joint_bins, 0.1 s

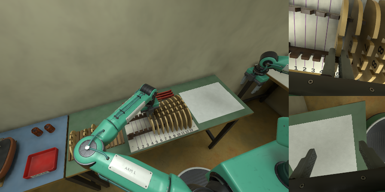R joints 132 71 -124 113 -76 91 -51, 493 -411 980, 0 0 -100, -100 1 0, 82. L joints 104 52 -101 109 98 -87 56, 551 254 925, -1 0 -100, -1 -100 0, 8. Torso joints 531. Base. Camera 106 392 1646, 63 -17 -76, -31 -95 -5

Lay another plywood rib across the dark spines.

128 128 128 128 128 128 128 190 126 128 127 128 126 130 128 15 128 128 128 128
